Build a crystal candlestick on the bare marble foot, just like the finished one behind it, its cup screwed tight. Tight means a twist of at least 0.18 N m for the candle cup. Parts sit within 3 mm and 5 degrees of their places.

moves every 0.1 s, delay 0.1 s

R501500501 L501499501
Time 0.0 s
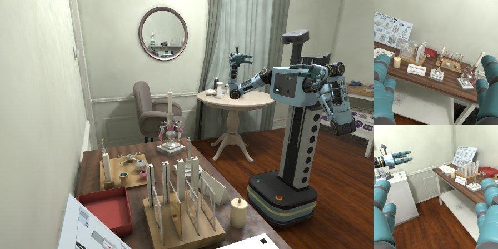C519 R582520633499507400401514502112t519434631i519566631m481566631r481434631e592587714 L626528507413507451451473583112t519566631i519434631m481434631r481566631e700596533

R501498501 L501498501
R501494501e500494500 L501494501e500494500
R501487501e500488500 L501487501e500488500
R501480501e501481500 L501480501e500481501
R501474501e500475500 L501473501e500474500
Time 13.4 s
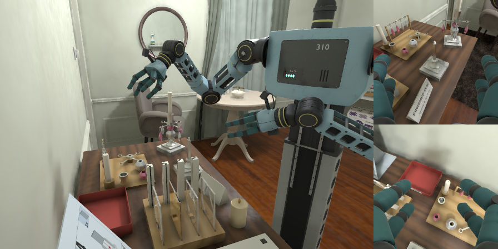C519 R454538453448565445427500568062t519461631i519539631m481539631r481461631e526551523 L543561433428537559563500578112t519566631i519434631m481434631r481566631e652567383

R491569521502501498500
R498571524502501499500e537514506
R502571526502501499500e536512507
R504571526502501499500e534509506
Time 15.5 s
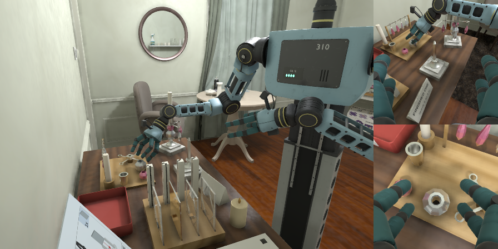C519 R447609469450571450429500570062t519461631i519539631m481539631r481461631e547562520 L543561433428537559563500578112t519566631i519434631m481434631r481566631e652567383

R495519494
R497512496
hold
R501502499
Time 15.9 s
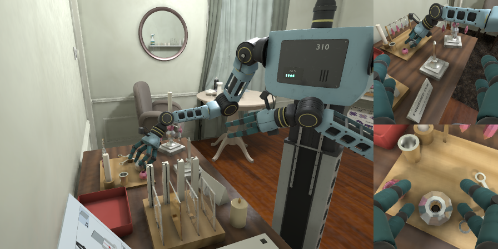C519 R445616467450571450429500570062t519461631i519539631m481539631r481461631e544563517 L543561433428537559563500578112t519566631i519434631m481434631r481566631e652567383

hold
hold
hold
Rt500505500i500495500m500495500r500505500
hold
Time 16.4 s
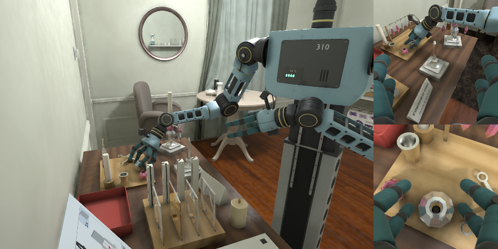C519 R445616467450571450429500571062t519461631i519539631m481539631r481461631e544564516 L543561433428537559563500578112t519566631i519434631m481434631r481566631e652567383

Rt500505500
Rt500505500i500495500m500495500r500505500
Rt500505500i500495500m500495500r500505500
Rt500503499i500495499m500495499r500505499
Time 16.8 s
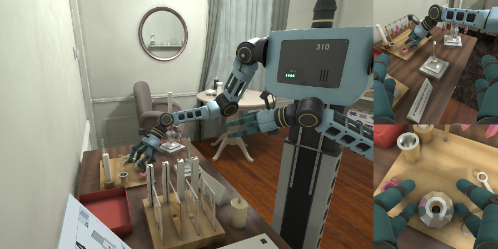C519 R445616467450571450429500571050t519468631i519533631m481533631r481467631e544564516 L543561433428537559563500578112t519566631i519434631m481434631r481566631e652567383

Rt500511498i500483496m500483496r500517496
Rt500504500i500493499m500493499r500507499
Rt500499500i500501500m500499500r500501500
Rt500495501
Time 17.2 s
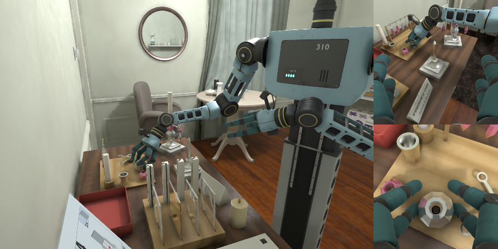C519 R445616467450571450429500571031t519475630i519522630m481530631r481470631e544564516 L543561433428537559563500578112t519566631i519434631m481434631r481566631e652567383

Ri500506501
Rm500498500
hold
Rm500497500r500502500
R501497500
R501487500
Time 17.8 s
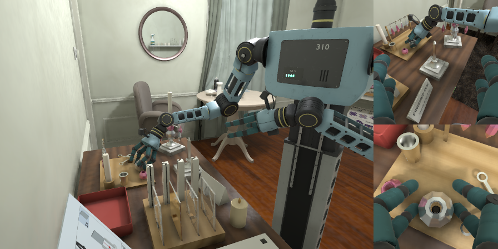C519 R445616467450571450429500571042t519471631i519529631m481531631r481469631e544564516 L543561433428537559563500578112t519566631i519434631m481434631r481566631e652567383

R502474500m500496500r500503500
R506463500500498500500
R514457500500495500500r500504500
R527453499500490500500m500496499
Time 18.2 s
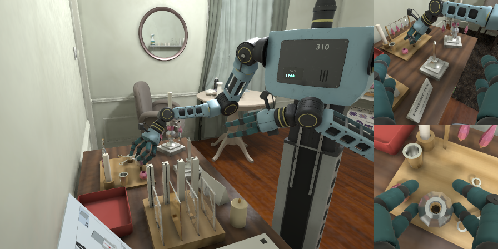C519 R445609467450571450429499570042t519471631i519529631m481530632r481469631e545563518 L543561433428537559563500577112t519566631i519434631m481434631r481566631e652567383

R541451498500485500500
R552449498499481500500r500504499
R559450497499479500500r500505499
R563452497499477500500
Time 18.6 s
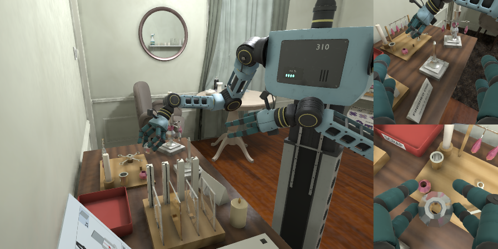C519 R458593467458571443419499558043t519470631i519529631m481530631r481469632e550560526 L543561433428537559563500577112t519566631i519434631m481434631r481566631e652567383

R565455496500477499500
R568459496500477499500r500505499
R569463496500477499500m500495499
R565471496500479499500
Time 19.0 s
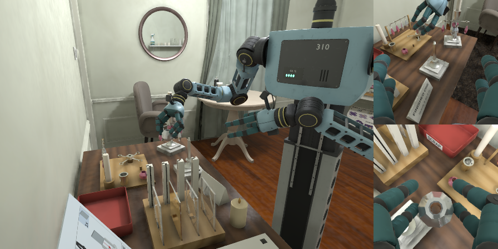C519 R479579466473571435407499537043t519470631i519529631m481530631r481470631e559554535 L543561433428537559563500577112t519566631i519434631m481434631r481566631e652567383

R558480496500482499500r500505499
R543495497499487499500
R528507498499491499500
R514510499m500494499r500506499
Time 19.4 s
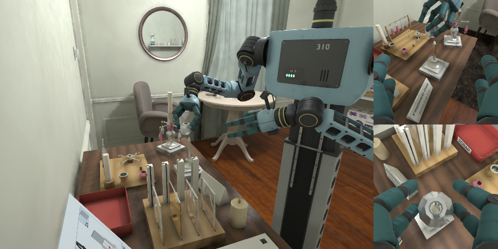C519 R497573465486571431402499520043t519470631i519529631m481530631r481470631e569550539 L543561433428537559563500577112t519566631i519434631m481434631r481566631e652567383

hold
R503503500500499500500
hold
hold
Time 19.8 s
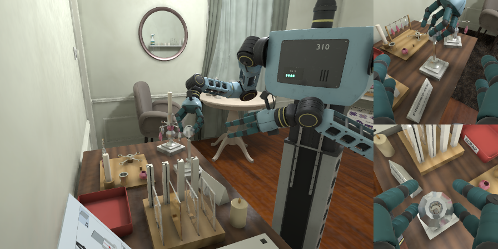C519 R499576465488571431401500517043t519470631i519529631m481530631r481470631e572550539 L543561433428537559563500578112t519566631i519434631m481434631r481566631e652567383

R501499500
R501501500501500500500
R500504500503499499500m500493498
R500509500504499499500r500507498
R501512500
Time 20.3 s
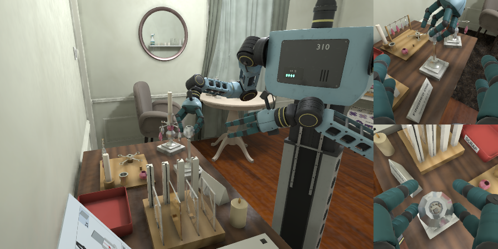C519 R499576465489572432401500516043t519470631i519529631m481530631r481470631e571550539 L543561433428537559563500578112t519566631i519434631m481434631r481566631e652567383

R501517500m500493499
R502522500r500507499
R501529500
R501536500
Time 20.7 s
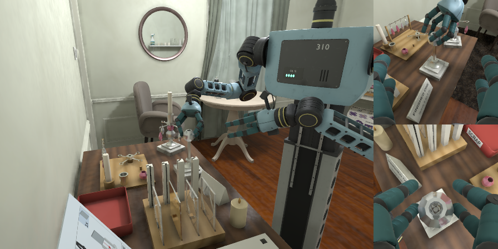C519 R499581465489574433401500516043t519470631i519529631m481530631r481470631e571550539 L543561433428537559563500578112t519566631i519434631m481434631r481566631e652567383

R501540500
R501541500
R501536500
R502528500m500492499r500508499
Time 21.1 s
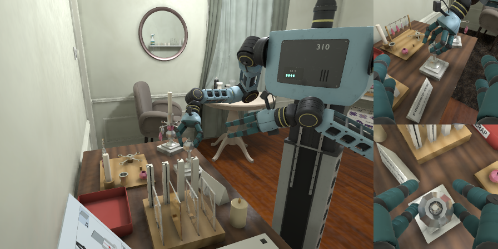C519 R499595465489573433401500516043t519470631i519529631m481530631r481470631e573552536 L543561433428537559563500578112t519566631i519434631m481434631r481566631e652567383

R502519500
hold
hold
Rm500492499
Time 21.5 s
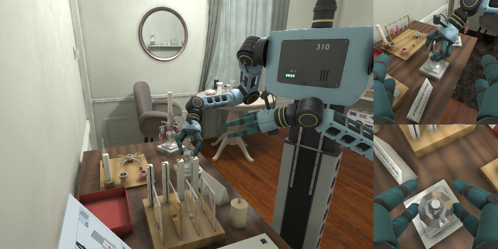C519 R499602465489573433401500516043t519470631i519529631m481530631r481470631e573553535 L543561433428537559563500578112t519566631i519434631m481434631r481566631e652567383

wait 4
R500499500m500491499
hold
hold
Rr500509499
Rt500490500i500510500m500503499r500498500
Rm500505499r500496500
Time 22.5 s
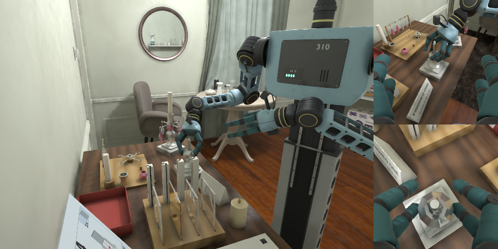C519 R499602465489574433401500516043t519470631i519529631m481530631r481470631e573553535 L543561433428537559563500578112t519566631i519434631m481434631r481566631e652567383

Rm500506499r500494500
Rm500506500r500494500
Rm500506500r500494500
hold
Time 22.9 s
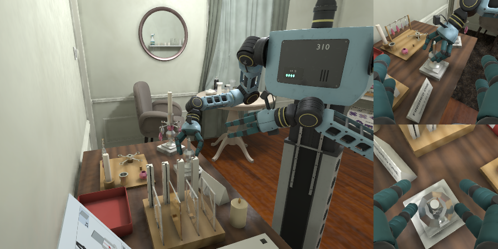C519 R499602465489574433401500516061t519461631i519538631m481535631r481465631e573553535 L543561433428537559563500578112t519566631i519434631m481434631r481566631e652567383

R501494505r500497500
R503483512
R503470521500501500500
R502460528500502500500
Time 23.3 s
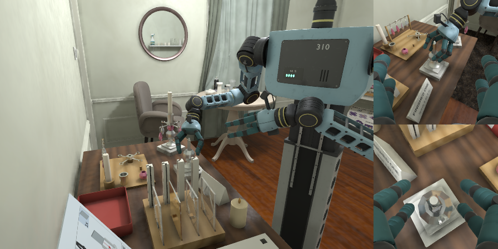C519 R499599467489574433401500516062t519461631i519539631m481539631r481461631e574551537 L543561433428537559563500577112t519566631i519434631m481434631r481566631e652567383

R493455532499505500500t500505500i500495500m500495500r500505500
R478453533499510500500
R461461524499517500500t500505500i500495500m500495500
R445476509499523501500t500501500i500499500m500499500r500501500
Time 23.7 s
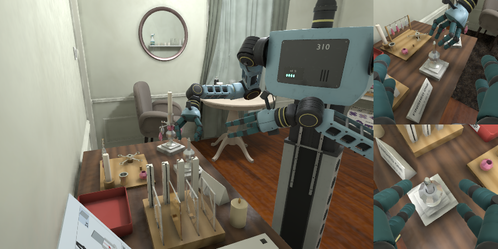C519 R497587476486573434402500521056t519464631i519536631m481536631r481464631e576548540 L543561433428537559563500577112t519566631i519434631m481434631r481566631e652567383

R439496489498527501500t500507499i500489499m500489499r500511498
R441516471498526501500t500502500i500498500m500497500r500503500
R446529458498525502500t500508499i500489498m500489498r500511498
R450537452499524502500t500499501i500502501m500502501r500498501
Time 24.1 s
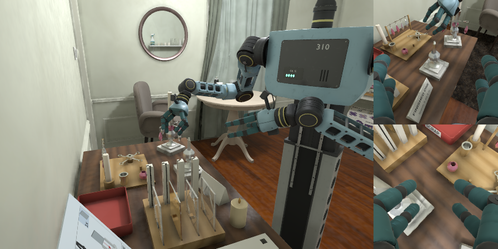C519 R478583476469572438411501545045t519469631i519530631m481530630r481470631e566552538 L543561433428537559563500578112t519566631i519434631m481434631r481566631e652567383

R454539451499522502500
R458541454499520502500i500505501m500505501r500495501
R466539461500515502500
R476536471
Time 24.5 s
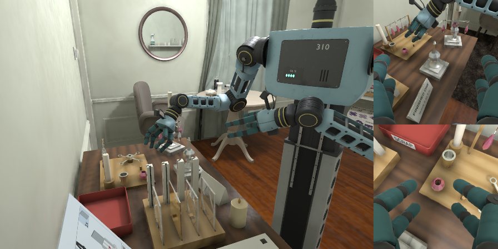C519 R462596461455571447425501566046t519469631i519531631m481531631r481469631e555562525 L543561433428537559563500578112t519566631i519434631m481434631r481566631e652567383

R486527481500505501500
hold
hold
hold
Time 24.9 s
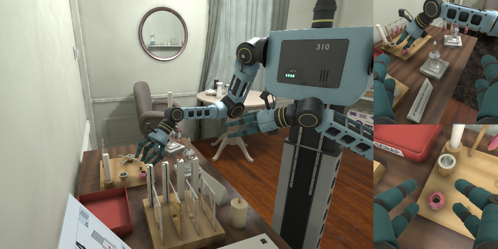C519 R455606453450571451430501572048t519468632i519532631m481532631r481468631e551566515 L543561433428537559563500578112t519566631i519434631m481434631r481566631e652567383

hold
hold
R498510498499499502500
R495520496498498504500
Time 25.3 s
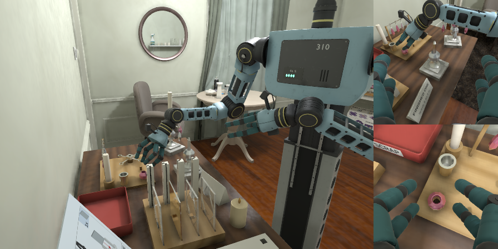C519 R455607453449570451430500572048t519468632i519532631m481532631r481468631e551566515 L543561433428537559563500578112t519566631i519434631m481434631r481566631e652567383

R493527494
R493526493
R494521494
R496516495
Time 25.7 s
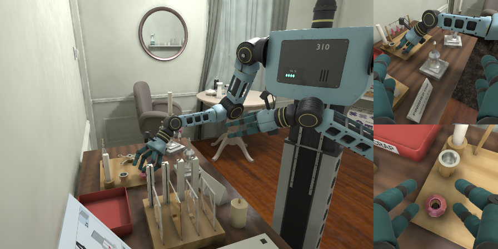C519 R452614451448568449429500571048t519468632i519532631m481532631r481468631e549566513 L543561433428537559563500578112t519566631i519434631m481434631r481566631e652567383

R498510497
hold
hold
hold
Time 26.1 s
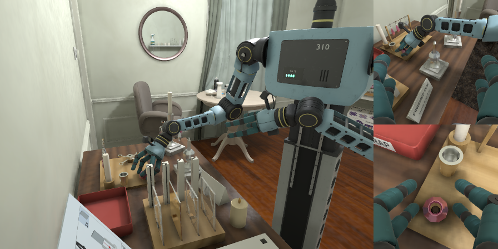C519 R451618450448568449429499571048t519468632i519532631m481532631r481468631e548567511 L543561433428537559563500578112t519566631i519434631m481434631r481566631e652567383

Rt500506500i500495500m500495500r500505500
hold
Ri500495500m500495500r500505500
Rt500505500i500495500m500495500r500505500
Ri500495500m500495500r500505500
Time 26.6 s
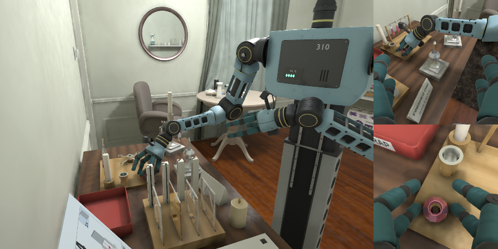C519 R451618450448568449429499571038t519474632i519528631m481528631r481473631e548567511 L543561433428537559563500578112t519566631i519434631m481434631r481566631e652567383

Rt500504499i500496499m500496499r500504499
Rt500510497i500486496m500486496r500514496
Rt500501500i500498500m500498500r500502500
Rr500502500
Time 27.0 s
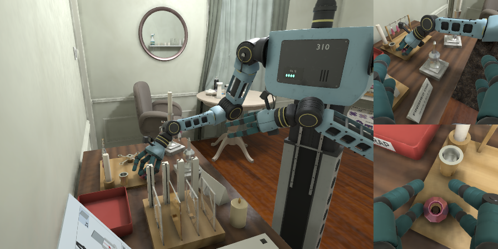C519 R451618450448568449429499571027t519479631i519522630m481524631r481476631e548567511 L543561433428537559563500578112t519566631i519434631m481434631r481566631e652567383

Rm500498500
Rm500497500
Rt500499500
Rr500503500
Rm500497500
Rm500496500r500504500
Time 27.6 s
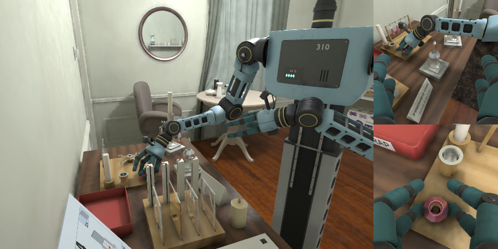C519 R451618450448568449429499571028t519478631i519522631m481524631r481476631e548567511 L543561433428537559563500578112t519566631i519434631m481434631r481566631e652567383

R501492500
R501481500m500496499r500504499
R503469501500499500500e500496511
R507461502500497500500m500495499
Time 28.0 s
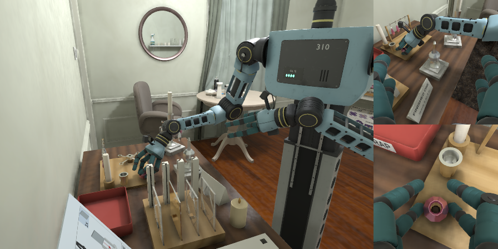C519 R451615450448568449429499571028t519478631i519522631m481524632r481476632e548566512 L543561433428537559563500578112t519566631i519434631m481434631r481566631e652567383

R516456505500493500500m500495499r500505499
R529453509500488500500
R540451512499483500500m500495498r500505498
R549449515499480500500
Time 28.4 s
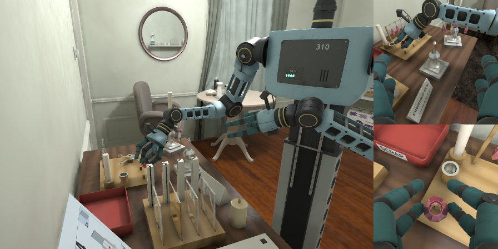C519 R455603451451568446425499567028t519478631i519522631m481524632r481476632e549564518 L543561433428537559563500577112t519566631i519434631m481434631r481566631e652567383

R554450516499478500500
R557452517500478500500m500494498
R559456517500478500500r500506499
R561460517500477500500
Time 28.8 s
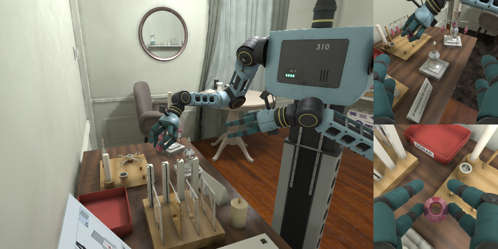C519 R471587457463568436413499549028t519478631i519522631m481523631r481476631e556557532 L543561433428537559563500577112t519566631i519434631m481434631r481566631e652567383

R560467517500478500500
R556474516499480500500
R545487513499485499500m500494499
R531502509499489499500r500507498
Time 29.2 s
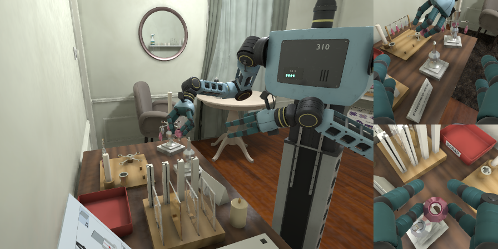C519 R491576462479568430404498527029t519478631i519522631m481523631r481476631e567549540 L543561433428537559563500577112t519566631i519434631m481434631r481566631e652567383

R518510505
R508510502
Rm500493499
Rr500507499
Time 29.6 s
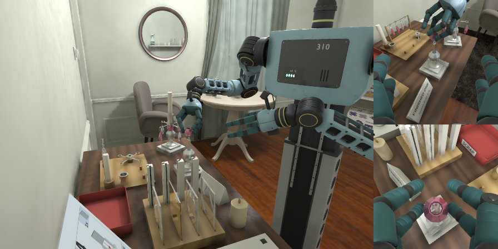C519 R499577465486568428402499518029t519478631i519522631m481524631r481477631e573547542 L543561433428537559563500577112t519566631i519434631m481434631r481566631e652567383

hold
Rm500492498
hold
R501502500502500501500r500508498
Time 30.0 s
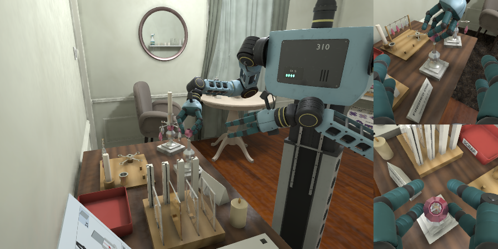C519 R499577465486568428402499518029t519478631i519522631m481523632r481477631e573547542 L543561433428537559563500578112t519566631i519434631m481434631r481566631e652567383

R502505501503501501500
R502509501
R502512500
R501516500
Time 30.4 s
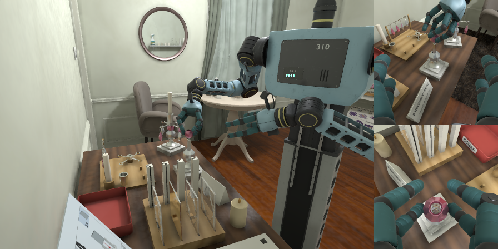C519 R499579465485569429402498519029t519478631i519522631m481523631r481477631e573546542 L543561433428537559563500578112t519566631i519434631m481434631r481566631e652567383

R501519500
R501524500m500491497
R501527500r500509497
R501525500
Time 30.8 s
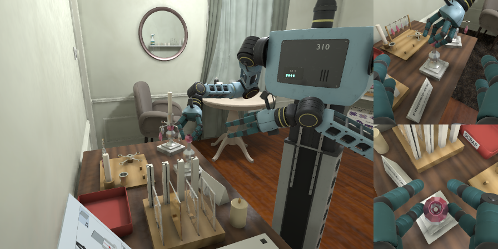C519 R499585465485569429402498519029t519478631i519522631m481523631r481477631e574547541 L543561433428537559563500578112t519566631i519434631m481434631r481566631e652567383

R501520500
hold
R501505500
hold
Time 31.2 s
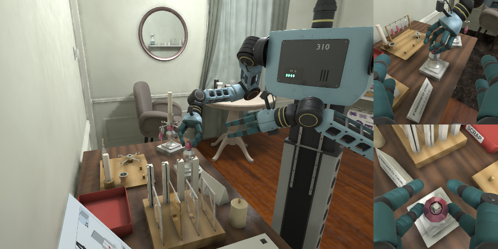C519 R499592465485569429402498519029t519478631i519522631m481523631r481477631e575549539 L543561433428537559563500578112t519566631i519434631m481434631r481566631e652567383

hold
hold
Rt500490500i500510500m500501499r500498499
Rm500503499r500496499
Ri500509500m500505499r500495499
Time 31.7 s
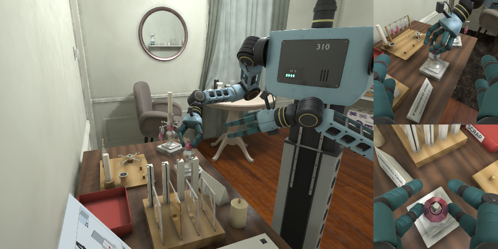C519 R499592465485569430402498519041t519471631i519528631m481524631r481475631e575549539 L543561433428537559563500578112t519566631i519434631m481434631r481566631e652567383

Rm500505499r500495499
Rm500506501r500494501
Rm500505501
R502494504
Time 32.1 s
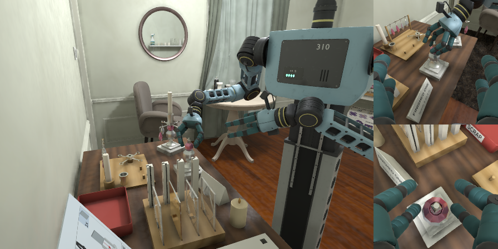C519 R499592465485569430402498519048t519468631i519532631m481529630r481470630e575549539 L543561433428537559563500578112t519566631i519434631m481434631r481566631e652567383

R504485511
R504474520501501501500r500499500e513492503
R502465527501503500500e517498496
R490466528502509499500t500503499i500496499m500496499r500504499e510506492
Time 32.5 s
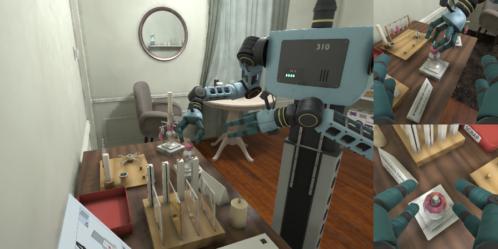C519 R499587469484570430402498520048t519468631i519532631m481532631r481468631e577547540 L543561433428537559563500577112t519566631i519434631m481434631r481566631e652567383

R470473525505519498500t500512497i500483496m500483496r500518496e493511493
R450483519507528497500t500504499i500494499m500494499r500506499
R435490514509534496500t500513497i500480495m500480495r500519495
R428494511509537495500t500496502i500506502m500506502r500494502
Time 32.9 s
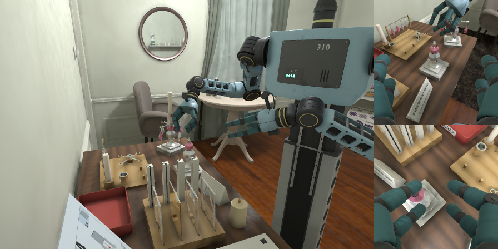C519 R489579477473574438408499539031t519475630i519522629m481522629r481478629e576549538 L543561433428537559563500578112t519566631i519434631m481434631r481566631e652567383

R425496510508539494500
R426497509507540494500t500493502
R429498509506541494500
R436502508505541495500
